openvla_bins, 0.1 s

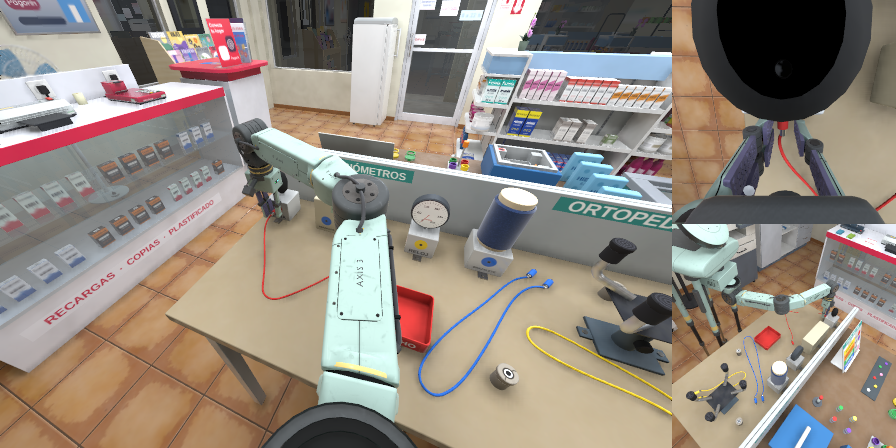R -201 -43 767, 3 72 70, 93 23 -28, 26. Base. Camera 518, 0 -76 -64

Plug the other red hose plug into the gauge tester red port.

131 131 120 127 129 129 77 128 128 128
